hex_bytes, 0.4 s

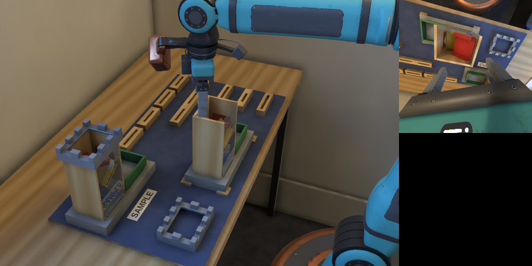R 6 591 922, 0 100 1, 6 1 -100, 91. Camera 842, 0 60 80, 100 0 0

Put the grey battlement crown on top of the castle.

6A6A5F964810812448000
